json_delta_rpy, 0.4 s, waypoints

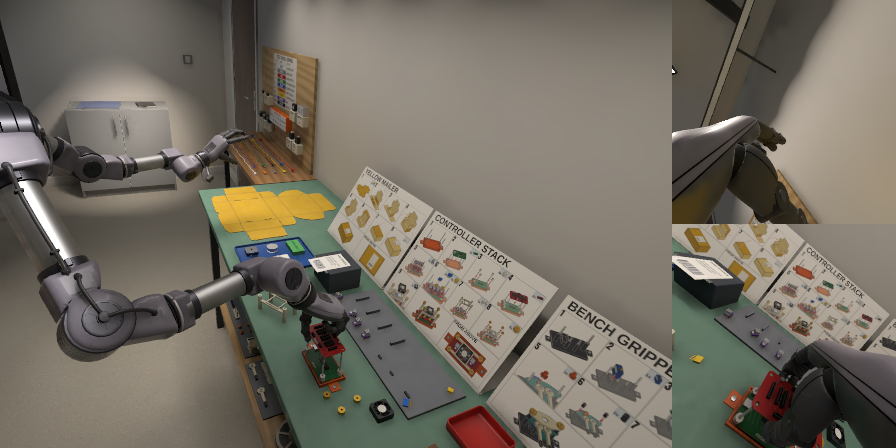R 469 -566 89, 1 -1 -100, 93 -36 1, 54, tips 15 12 124, 24 80 126, 5 80 125, -11 40 66, -27 37 59. L 817 218 288, 97 4 -23, -23 26 -94, 96, tips 15 12 123, 26 -105 124, 5 -106 125, -16 -106 122, -40 -102 103. Base. Camera -76 -1029 727, 69 57 -44, 66 -75 7

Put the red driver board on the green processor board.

{"right": {"position": {"x": 0.0, "y": 0.0, "z": 2.1}, "grip": 0.32, "thumb": {"thumb_x": 0.5, "thumb_y": 12.8, "thumb_z": -1.0}, "index": {"index_x": 0.0, "index_y": -4.8, "index_z": 0.0}, "middle": {"middle_x": 0.0, "middle_y": -4.5, "middle_z": -0.4}, "ring": {"ring_x": 0.0, "ring_y": 0.0, "ring_z": -3.0}, "little": {"little_x": 0.0, "little_y": 0.0, "little_z": -2.0}}, "left": {"position": {"x": 0.0, "y": 0.0, "z": 0.1}, "thumb": {"thumb_x": -0.1, "thumb_y": -0.1, "thumb_z": 0.0}, "index": {"index_x": 0.0, "index_y": 0.1, "index_z": 0.0}, "middle": {"middle_x": 0.0, "middle_y": 0.1, "middle_z": 0.0}}, "base": {"forward": -0.1, "left": 0.0, "turn_left": 0.0}}
